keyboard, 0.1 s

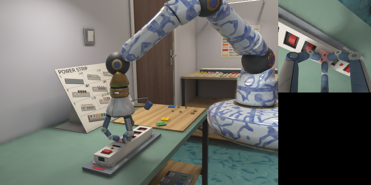R -67 302 758, 0 100 0, -48 0 -88, 18, tips 0 -19 131, 14 8 130, -14 8 131. Base. Camera 348, -1 19 98, 100 4 0

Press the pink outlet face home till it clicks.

> f3 z5 thumb 0 0 1 middle -1 1 0
